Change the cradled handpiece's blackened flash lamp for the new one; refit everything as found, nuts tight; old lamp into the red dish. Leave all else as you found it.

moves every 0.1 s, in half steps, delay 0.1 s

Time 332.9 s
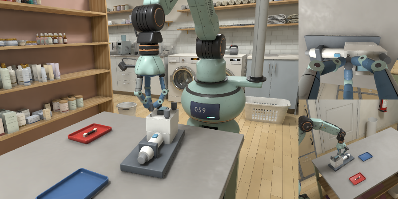C515 R499549423500600500576500566014t500486646i513507646m486508645e541441485

hold
R498510499
R498520499
R500522500
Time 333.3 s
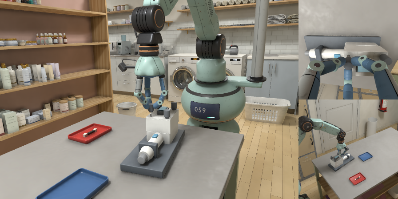C515 R499550423500600500576500565014t500486646i513508645m486508646e541441484

R500516500
R500508500
R502504501
hold
hold
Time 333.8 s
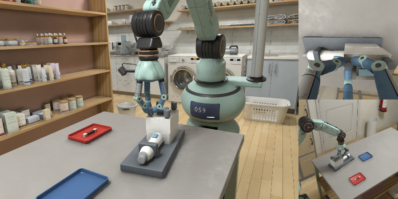C515 R499553423500600500576500565014t500486646i513507645m486507645e540442483

R502504501500524500500
R502504501500552500500
R502504501500580500500
R503504499501606498500
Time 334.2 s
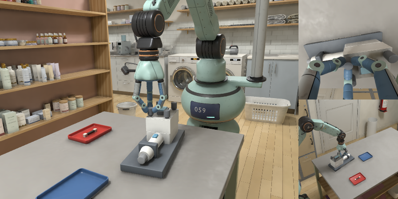C515 R499553423500600500590500543014t500486646i513507645m486508645e540442483

R503504499501616498500
R503504499500620500500
R503504499500618500500
R501504498500620500500
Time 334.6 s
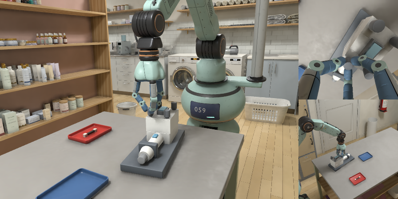C515 R499553423500600500591500460014t500486646i513507645m486508645e540442483

R501504498500618500500
R501504498498620499500
R501504498498618499500
R500504500499620497500
